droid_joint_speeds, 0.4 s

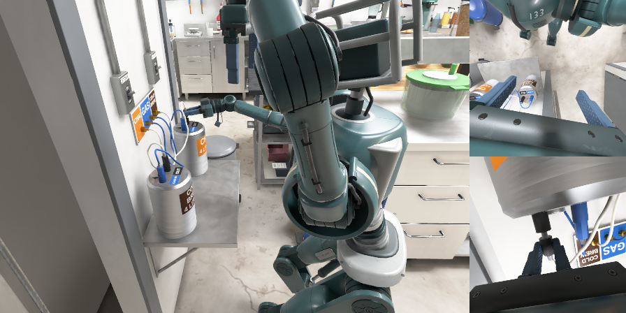R joints 49 40 -24 59 108 -40 -62, 717 -343 293, 84 52 -13, -53 85 0, 20. L joints 169 26 -113 83 -22 115 -122, 259 127 635, 0 0 -100, 0 100 0, 110. Torso joints 324. Base. Camera 55 682 785, 33 -79 -52, -93 -37 -2

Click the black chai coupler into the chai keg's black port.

[0.00, -0.04, -0.02, -0.09, -0.02, -0.02, -0.03, 1.00, -0.01, -0.01, 0.00, -0.01, 0.00, 0.00, -0.01, 0.00, 0.000, 0.000, 0.000, 0.000]
